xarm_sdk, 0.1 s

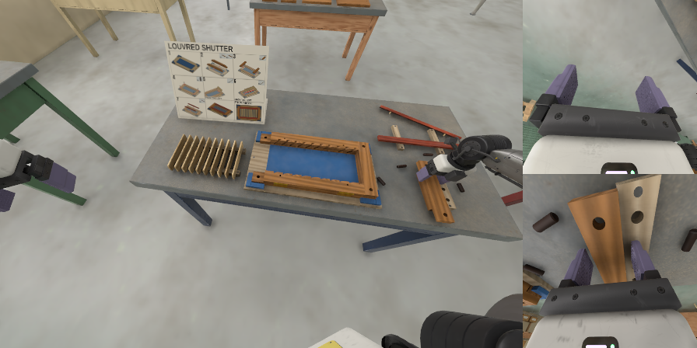R 290 -726 23, 0 0 -100, -50 -87 0, 61. L 501 323 290, 0 0 -100, 0 -100 0, 94. Base. Head -21 60. Camera 222 -24 588, 47 -18 -87, -36 -93 0
right.set_servo_cartesian([289.9, -725.7, 22.8, -180.0, -0.1, -30.1])
right.set_gripper_position(555)
left.set_servo_cartesian([500.6, 323.3, 290.1, 180.0, 0.1, 0.1])
left.set_gripper_position(850)
base.move(0.0, 0.0, 0.0)
head.move(-20.9, 59.9)

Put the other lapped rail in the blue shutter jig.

right.set_servo_cartesian([290.0, -725.8, 22.7, -180.0, -0.2, -30.1])
right.set_gripper_position(307)
left.set_servo_cartesian([500.7, 323.3, 289.9, 180.0, 0.1, 0.1])
base.move(0.1, -0.1, 0.0)
head.move(-20.8, 59.9)
